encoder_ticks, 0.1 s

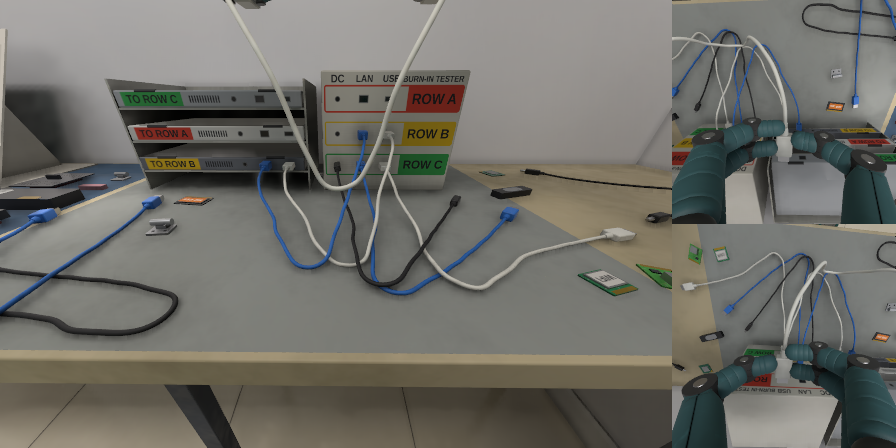R joints 121 58 -62 105 104 -102 -19, 466 -92 228, 8 2 -100, -12 99 1, 9, tips 0 -15 129, 12 9 129, -12 13 131. L joints 122 57 -64 105 104 -100 -17, 466 84 224, 8 -3 -100, 9 100 -2, 8, tips 0 15 129, 12 -7 130, -12 -13 130. Torso joints 392. Base. Head 0 29. Camera 187 0 144, 88 0 -48, 0 -100 0
3420,2704,1347,3248,3233,886,1832,9,0,-15,129,12,9,129,-12,13,131,3433,2699,1323,3248,3233,907,1857,8,0,15,129,12,-7,130,-12,-13,130,392,0,0,2048,2047,2373

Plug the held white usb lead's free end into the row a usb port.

3398,2685,1327,3237,3195,907,1826,0,0,-3,122,12,2,125,-12,1,125,3413,2692,1282,3260,3192,962,1890,0,0,5,123,12,0,125,-12,-5,126,389,0,0,2048,2047,2374
